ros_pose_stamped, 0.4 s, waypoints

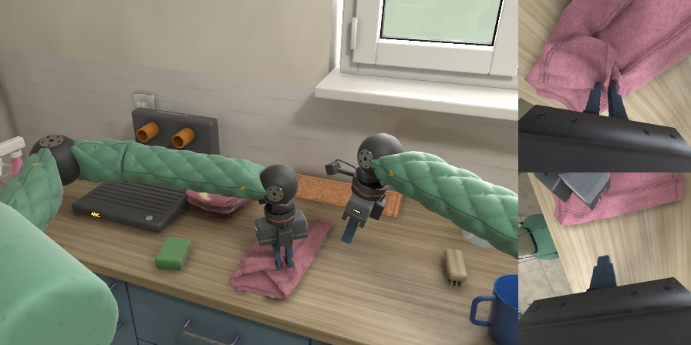R 733 -188 132, 0 24 -97, 100 0 0, 0. L 717 -45 28, 0 -7 -100, 58 -81 6, 14. Camera -114 -372 744, 80 37 -47, 41 -91 -2
right_pose: {position: {x: 0.7328, y: -0.1878, z: 0.1317}, orientation: {x: -0.701, y: -0.703, z: -0.084, w: 0.086}}
right_gripper: {position: 0.0000}
left_pose: {position: {x: 0.7166, y: -0.0446, z: 0.0278}, orientation: {x: 0.952, y: 0.304, z: -0.008, w: 0.032}}
left_gripper: {position: 0.0141}

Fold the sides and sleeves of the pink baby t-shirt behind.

right_pose: {position: {x: 0.7324, y: -0.1876, z: 0.1321}, orientation: {x: -0.701, y: -0.703, z: -0.084, w: 0.086}}
right_gripper: {position: 0.0001}
left_pose: {position: {x: 0.7173, y: -0.0461, z: 0.0492}, orientation: {x: 0.948, y: 0.317, z: -0.010, w: 0.030}}
